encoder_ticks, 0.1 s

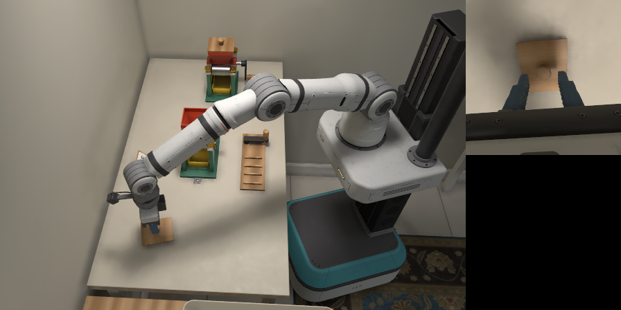R joints -11 63 52 -1 66 16, 768 128 60, -1 0 -100, -7 -100 0, 40. Torso joints 482. Base. Camera 711 800 1142, -16 -61 -77, -96 26 -1
1920,2766,2637,2039,2797,2227,40,482,0,0,2048

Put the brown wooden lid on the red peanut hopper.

1920,2767,2643,2039,2790,2228,40,482,0,0,2048
